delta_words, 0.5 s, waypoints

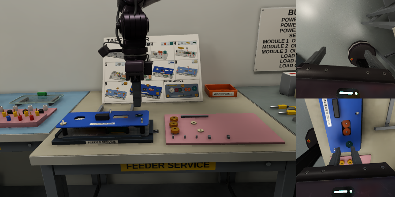R -39 205 611, 0 100 0, 2 0 100, 28. L -429 150 269, 0 100 0, 65 0 76, 110. Base. Camera 307, -1 31 95, 100 4 0

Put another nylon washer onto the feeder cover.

R right 140 down 13 away 24 tipaway 0 L right 0 tipaway 0 B500500500
